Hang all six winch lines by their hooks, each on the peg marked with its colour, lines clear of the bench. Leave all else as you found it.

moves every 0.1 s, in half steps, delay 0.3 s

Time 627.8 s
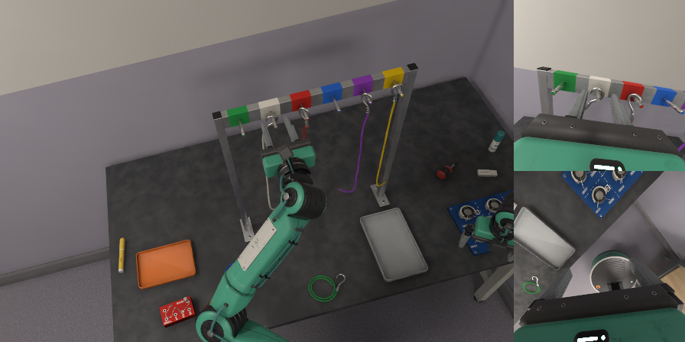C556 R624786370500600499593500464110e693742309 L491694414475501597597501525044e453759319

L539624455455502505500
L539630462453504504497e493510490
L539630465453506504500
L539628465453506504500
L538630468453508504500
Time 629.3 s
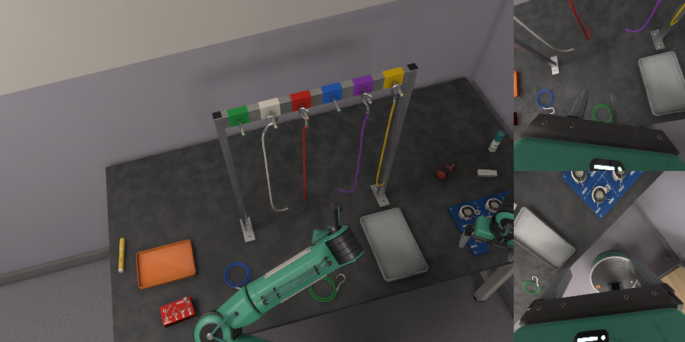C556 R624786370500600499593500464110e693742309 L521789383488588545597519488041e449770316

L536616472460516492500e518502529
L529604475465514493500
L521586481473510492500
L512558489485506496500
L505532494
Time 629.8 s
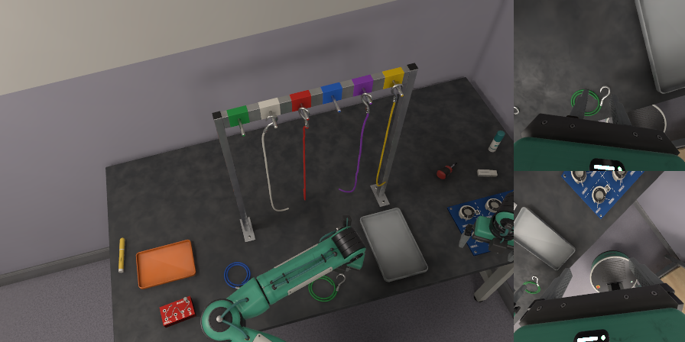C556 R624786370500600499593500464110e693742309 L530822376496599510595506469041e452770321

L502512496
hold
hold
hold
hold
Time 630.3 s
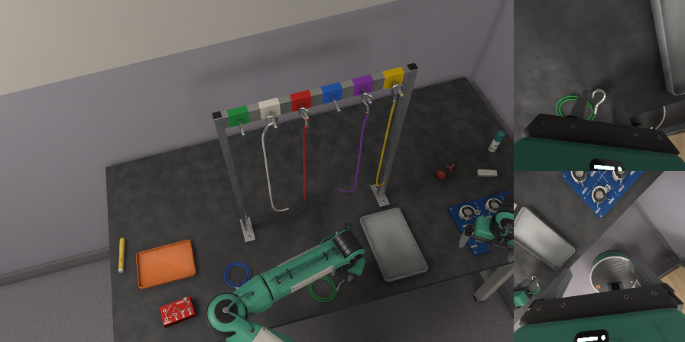C556 R624786370500600499593500464110e693742309 L533834374499600500594501465041e454771324

L502498499499500498500
L500498500
hold
hold
hold
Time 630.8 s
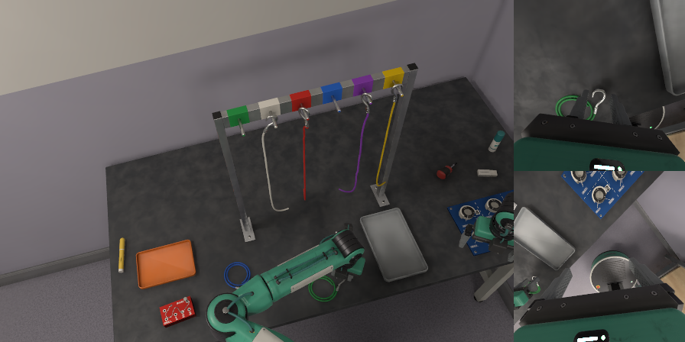C556 R624786370500600499593500464110e693742309 L533834375500600499594500465041e454772324

L503504493503502500500
L503510490503504500500
L501514492
L502514496
L500510497
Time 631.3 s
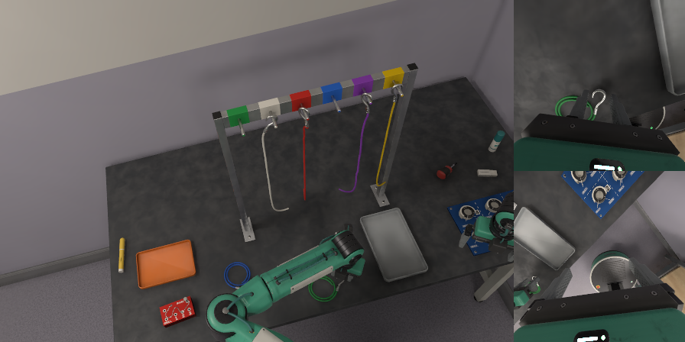C556 R624786370500600499593500464110e693742309 L533835374500600500593501464041e454772324

L500506497
hold
hold
hold
L500502497500500500460
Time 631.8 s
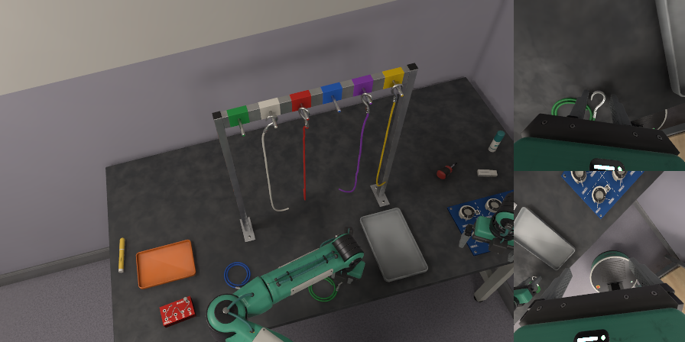C556 R624786370500600499593500464110e693742309 L533838374500600501593500463040e454772324

hold
hold
hold
hold
hold
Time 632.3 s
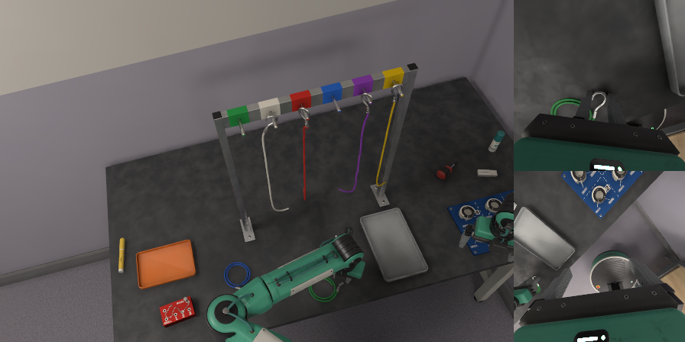C556 R624786370500600499593500464110e693742309 L533838374500600500593500463028e454772324

L497488500
L497472500504500502500
L496442501510496503500
L491416504518492504500
L481396508529488506500
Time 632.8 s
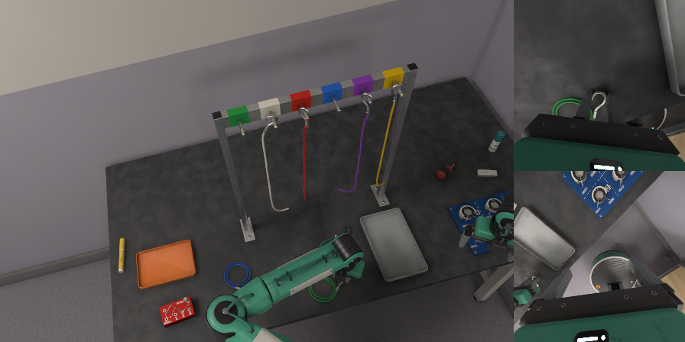C556 R624786370500600499593500464110e693742309 L532837374500600501593500463028e454772324

L474384511535486507500
L466380514536486506500
L460380516536486506500
L457382516538486505500
L456382517538486505500
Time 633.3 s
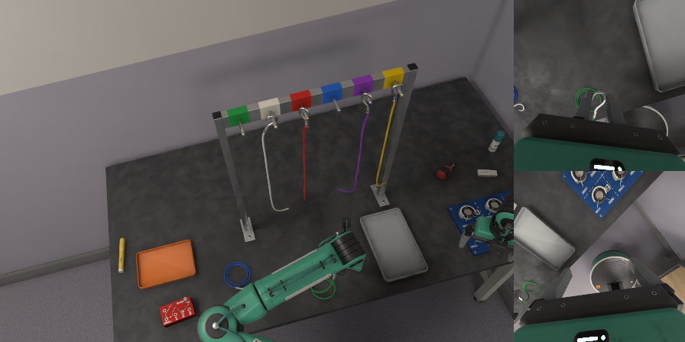C556 R624786370500600499593500464110e693742309 L528812376495597523596512474028e450772318

L451382518538486505500
L449384519538486502500
L447384518540486501500
L447384518540488501500
L447382518540490501500
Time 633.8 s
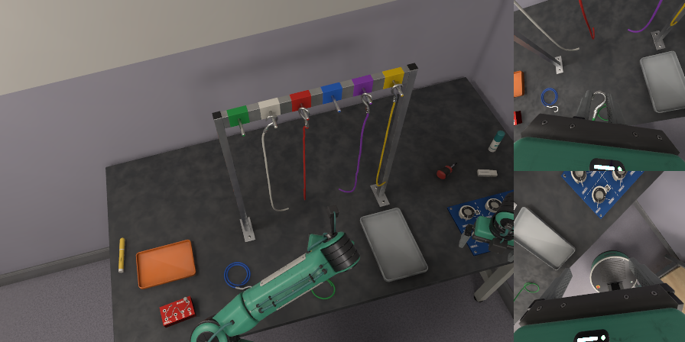C556 R624786370500600499593500464110e693742309 L515780381486583554597521492028e447772312

L445384519539490499500
L443384521540490498500
L443384521540490498500
L443382521540492498500
L445382522540494498500
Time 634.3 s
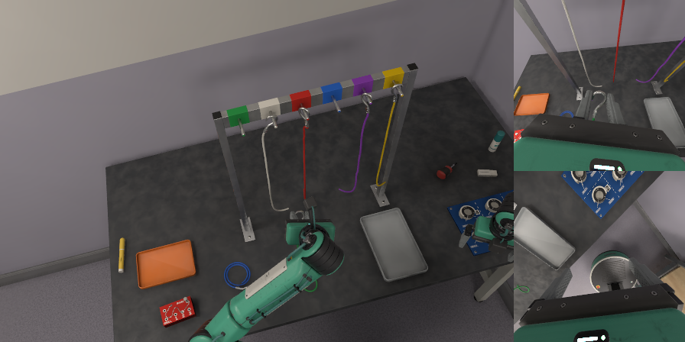C556 R624786370500600499593500464110e693742309 L500749387480560578598520510028e445773309

L446382524542494497500
L447384525542494497500
L449386529541496495500
L453390531539498497500
L463406531535500497500e505488507
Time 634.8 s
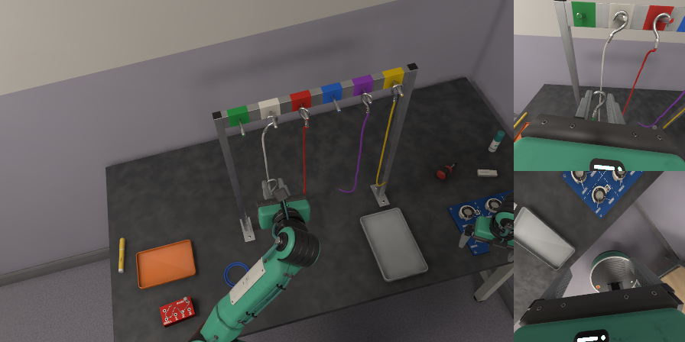C556 R624786370500600499593500464110e693742309 L485719393475528593597511522028e445772308

Re496498501 L475426530528500498500e503484505
L485450523516500498500
L492464516
L500482507503500500500
hold
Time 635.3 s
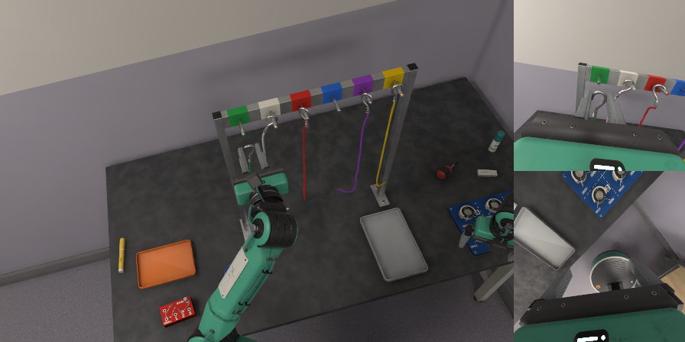C556 R624786370500600499593500464110e693742309 L474696401474502597597501526028e446769310

L500498497
hold
hold
hold
hold
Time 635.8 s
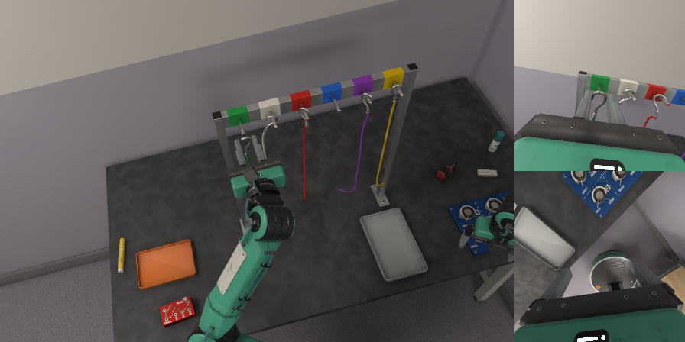C556 R624786370500600499593500464110e693742309 L473692403474500597597500526028e447767311

L504496495
hold
hold
hold
L498494497
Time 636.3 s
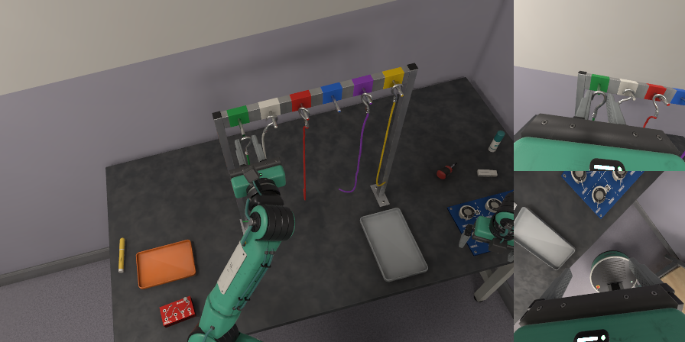C556 R624786370500600499593500464110e693742309 L473692403474500597597500526028e447767311

L496490501
L495488511
L493490522
L494494529
L493496532
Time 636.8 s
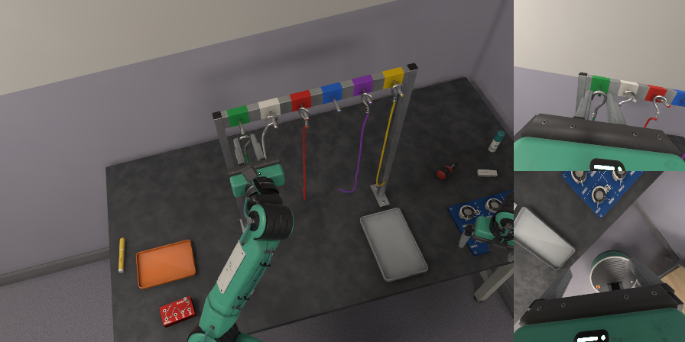C556 R624786370500600499593500464110e693742309 L473691403474500597597500526028e447766311

L492500527
L494502519
L497504510
L501504502500500500516
hold
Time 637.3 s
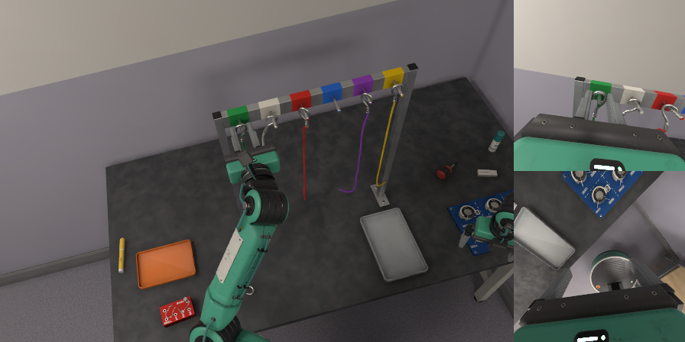C556 R624786370500600499593500464110e693742309 L470691412474500597597500526028e449764314

hold
hold
hold
hold
hold
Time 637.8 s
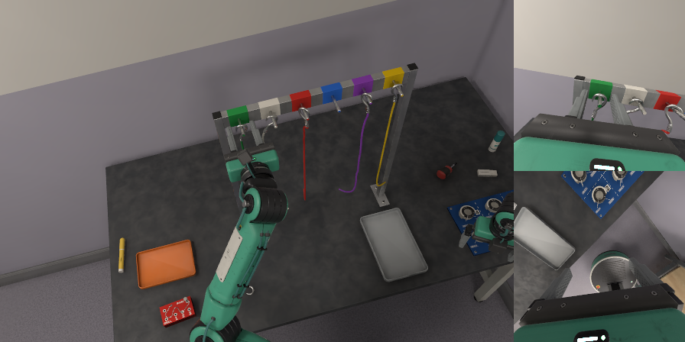C556 R624786370500600499593500464110e693742309 L470692413474500597597500526044e449765314

hold
hold
hold
hold
hold
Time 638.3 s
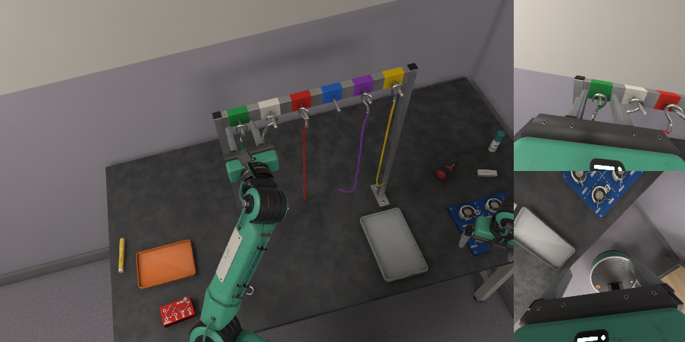C556 R624786370500600499593500464110e693742309 L470692413474500597597500526044e449765314

hold
hold
L504498482
L509502464
L513516439495500493500
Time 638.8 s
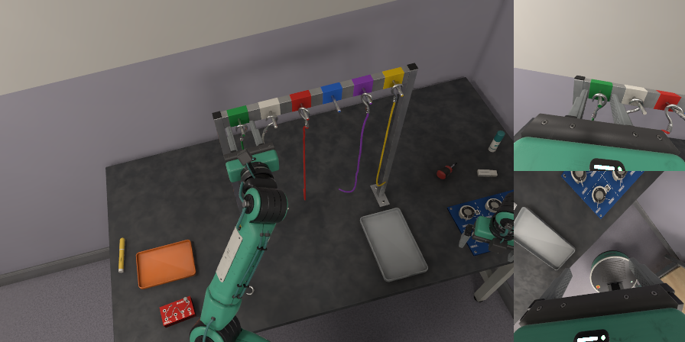C556 R624786370500600499593500464110e693742309 L470692413474500597597500526044e449765314

L516538422488500486500
L510576424479498473500
L500608438470496465500
L494626453466494463500
L492630457465492461497
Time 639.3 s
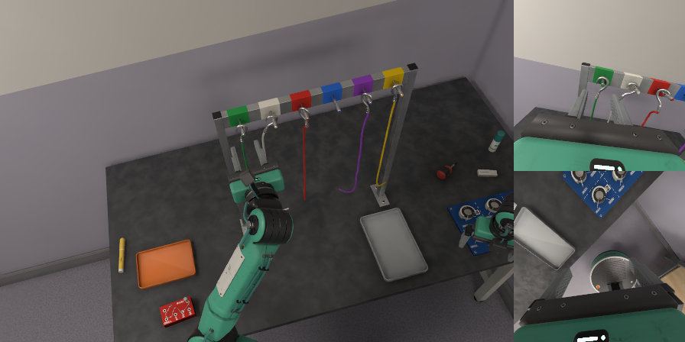C556 R624786370500600499593500464110e693742309 L473698400474507596596495526044e446769310

Re497502502 L491630460465488461497e490546468
L491630463466488463500
L490630465465486464500
L487632465463484465500
L487628465464482467500e496540466
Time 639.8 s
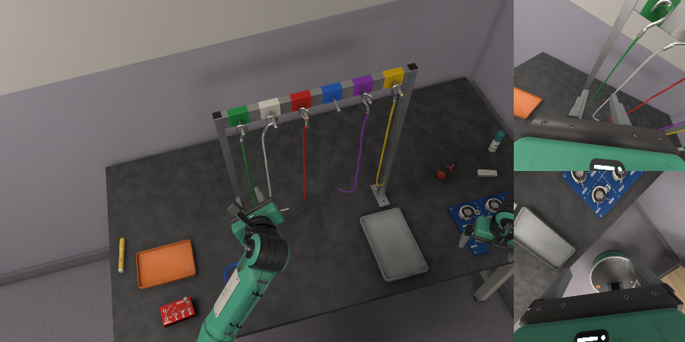C556 R624786370500600499593500464110e693742309 L470733388476544587588471538041e442780301

L488628466465480468500e496542463
L488626466465478471500e497536461
L487626465463476472500e497528461
L489626464464476474500e495512455
L487626465463474475500e491494450
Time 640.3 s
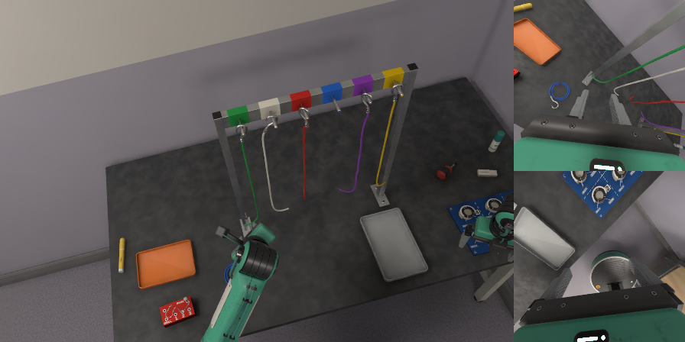C556 R624786370500600499593500464110e693742309 L467768380483575564568463563041e441792290

L487622465462474478500
L488622466463472479500
L490622468463472482500
L490618468464472484500e500496493
L490604473466476487500e499496498
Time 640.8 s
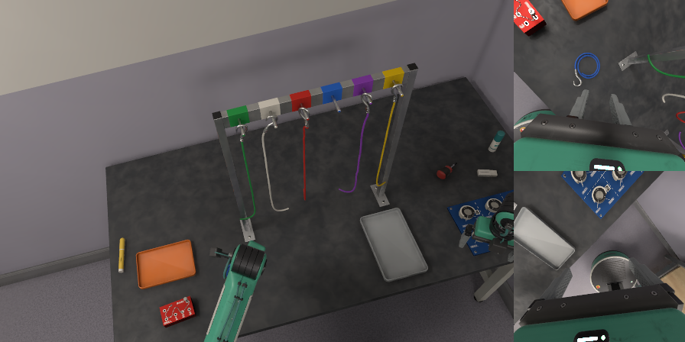C556 R624786370500600499593500464110e693742309 L463803371491595531543476587041e439795278

L495584479473480490500e499494506
L498556487485488496500e500496507
L500532493
L500514497500500500500
hold
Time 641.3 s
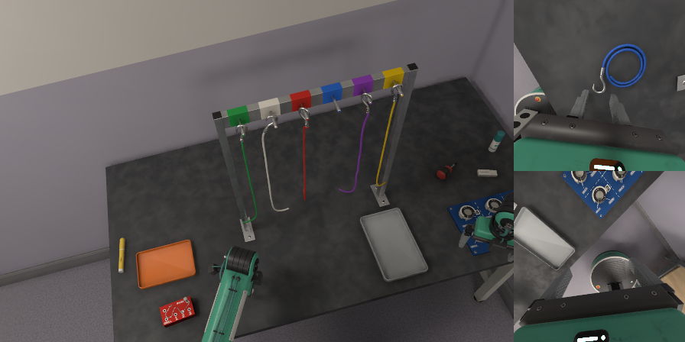C556 R624786370500600499593500464110e693742309 L461831365500600501520500598041e439794275

hold
hold
hold
hold
L500496500
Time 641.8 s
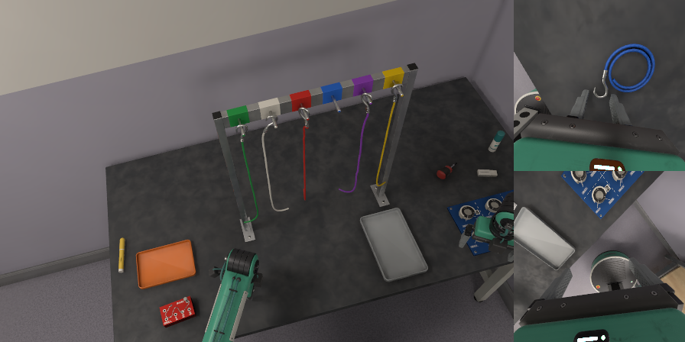C556 R624786370500600499593500464110e693742309 L461835365500600500520500598041e439794275

hold
hold
hold
L500504500500502500500
L500512500
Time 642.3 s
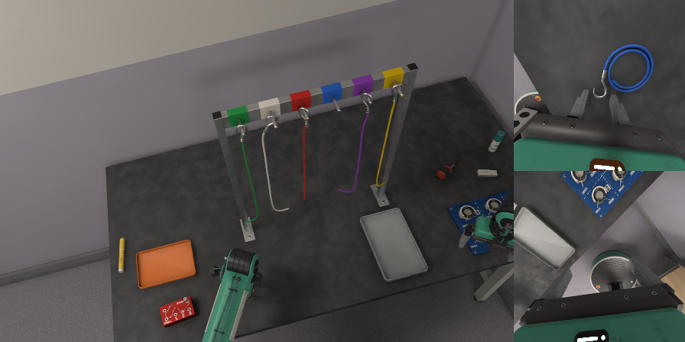C556 R624786370500600499593500464110e693742309 L460835365500600500520500598041e439794275

L500514500
L500512497
L500506497
L502502499502500499500
L502502499
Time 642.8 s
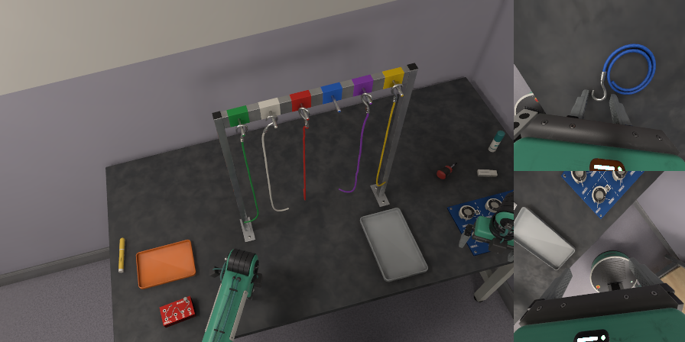C556 R624786370500600499593500464110e693742309 L460837365500600500520501598041e438793275

hold
hold
L500502497500500500460
hold
hold
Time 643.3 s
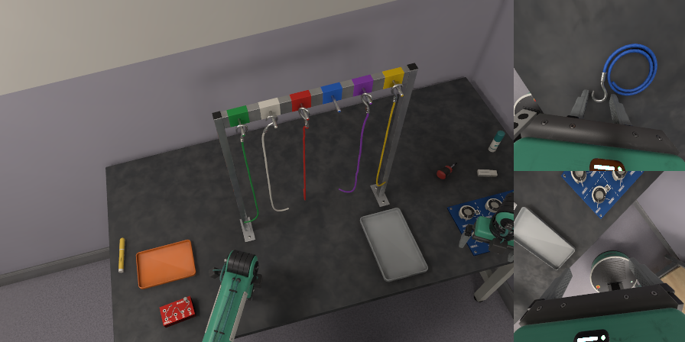C556 R624786370500600499593500464110e693742309 L460838365500600500520500598040e438793274

L502502499
hold
hold
L502488499
L503470500501498502500
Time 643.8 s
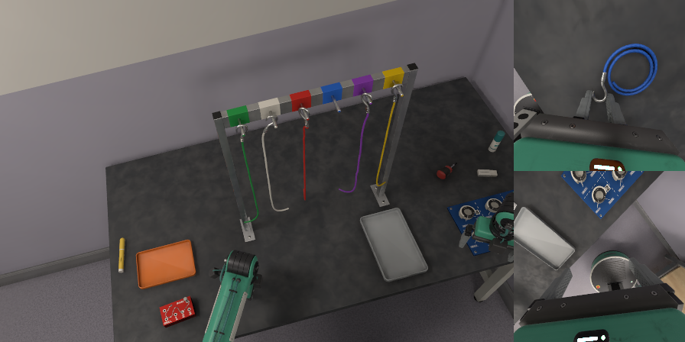C556 R624786370500600499593500464110e693742309 L460838365500600500520500598028e438793274

L508438504510488503500e502508506
L516410508520474503500e503510508
L527390518530462504500e501508509
L536382523536456502500e502502520
L545378529539454499500e503492535
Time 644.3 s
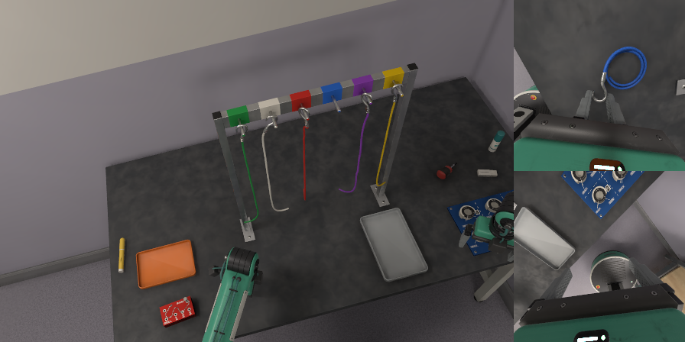C556 R624786370500600499593500464110e693742309 L461829366499600505514495599028e439794275

L550380533539454497500e502484545
L556382534540454494500e504476554
L559382534542456490500e505470555
L563384536542458487500e508462563
L564384538543460484500
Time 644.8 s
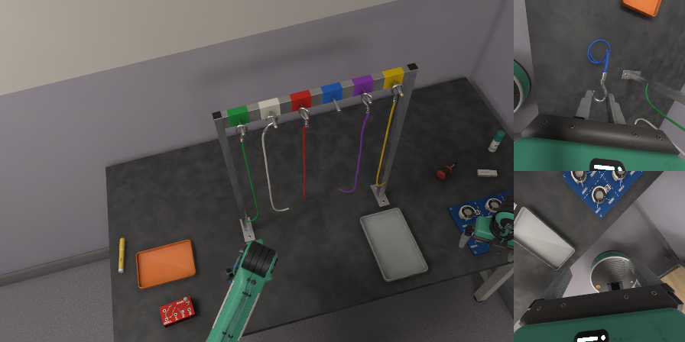C556 R624786370500600499593500464110e693742309 L472798374491593536474463589028e439794281

L565386540543462482500
L567386539545464478500
L567386539546466475500
L568386540546468475500
L571388541546470472500
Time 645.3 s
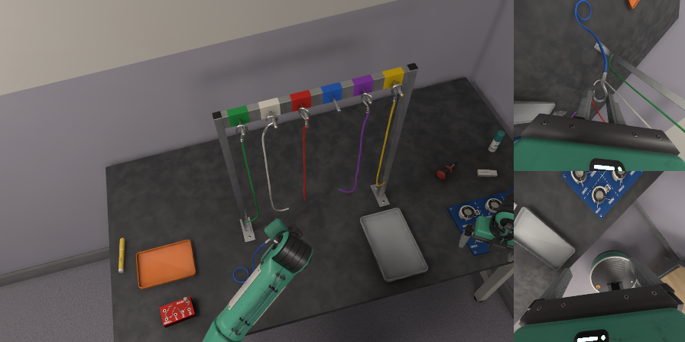C556 R624786370500600499593500464110e693742309 L489767384484575564439441553028e441783298

L571388541548474471500e536436561
L568386540547476469500e535434553
L566384541548480468500
L566386544550482467500
L564386545549486465500
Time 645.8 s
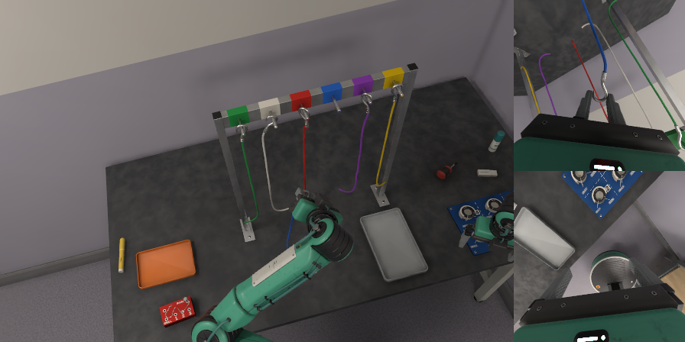C556 R624786370500600499593500464110e693742309 L508737396478548585415448508028e449766315

L560386546547490466500
L554390545547492466500e549456541
L540406543541496471500e542466532
L527424538533498477500e532478524
L511448529520500486500
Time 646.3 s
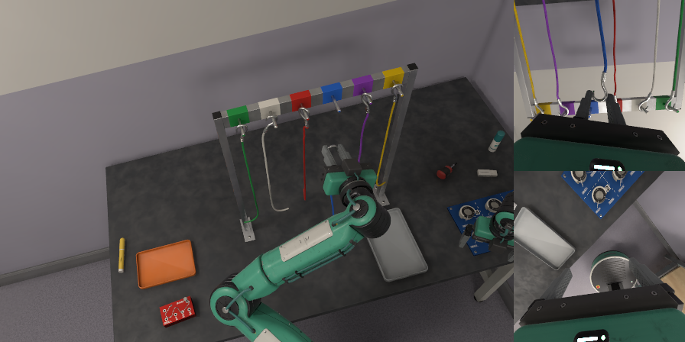C556 R624786370500600499593500464110e693742309 L524707409476516596404481479028e462750329

L501470519
L499486506
L499494498
hold
L500498497
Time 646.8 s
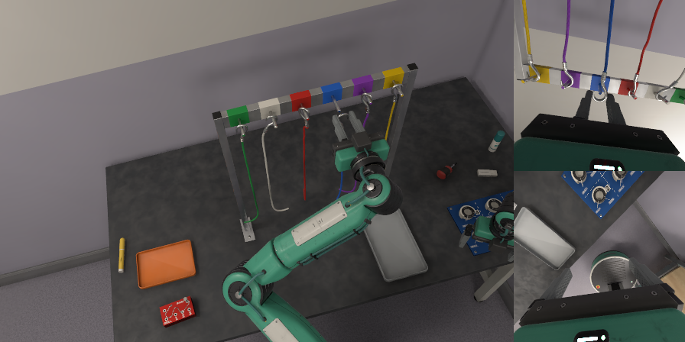C556 R624786370500600499593500464110e693742309 L529693417475501597403500475028e470744335

hold
hold
L502498496
hold
L501498494
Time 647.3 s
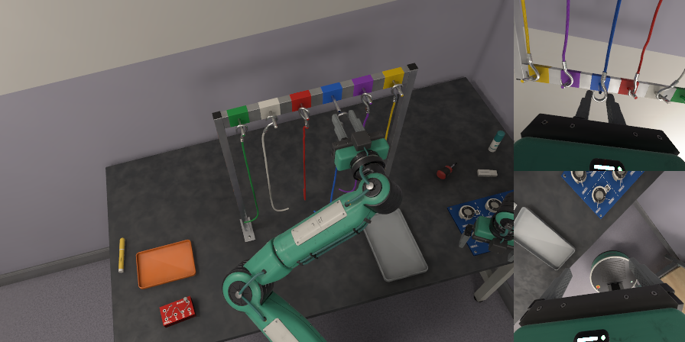C556 R624786370500600499593500464110e693742309 L529692417475501597403500475028e470744335

hold
hold
hold
L500494500
L498490504
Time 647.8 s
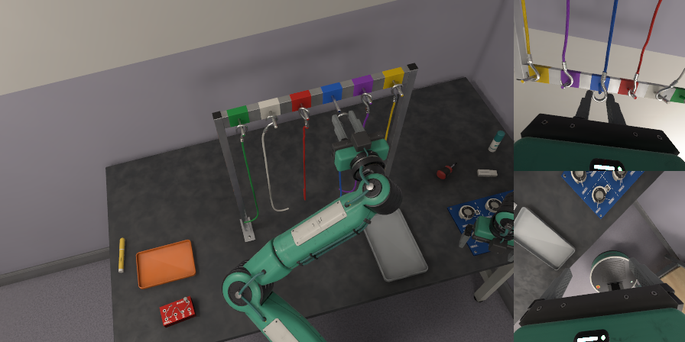C556 R624786370500600499593500464110e693742309 L529693417475501597403500475028e470744335

L495490513
L495494523
L492496530
L492498533
L492500527
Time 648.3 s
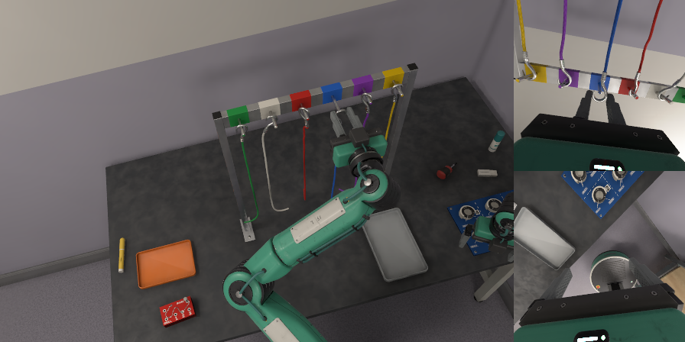C556 R624786370500600499593500464110e693742309 L528691420475501597403500475028e470743335

L497504520
L500504510
L501504502500500500516
hold
L500498497
